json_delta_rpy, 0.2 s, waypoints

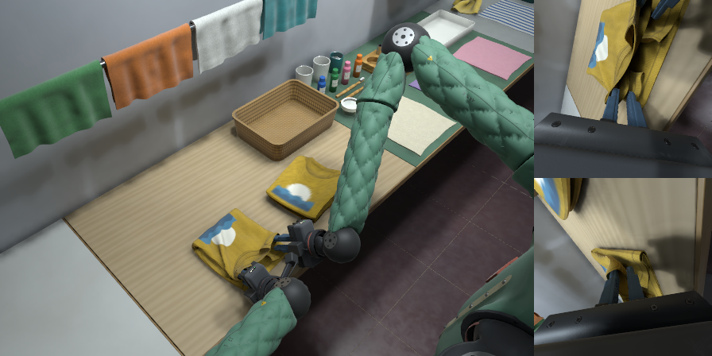R 622 71 42, 79 17 -59, -61 20 -76, 15. L 606 206 41, 78 -10 -61, -62 -14 -77, 15. Base. Camera 144 620 1027, 48 -51 -71, -71 -70 2

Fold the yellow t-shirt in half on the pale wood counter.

{"right": {"position": {"x": -8.0, "y": 0.2, "z": 0.7}, "rotation": {"roll": 0.3, "pitch": 1.1, "yaw": 0.0}}, "left": {"position": {"x": -5.5, "y": -0.3, "z": 1.0}, "rotation": {"roll": -0.1, "pitch": 3.6, "yaw": -0.5}}, "base": {"forward": -0.2, "left": 0.0, "turn_left": 0.0}}
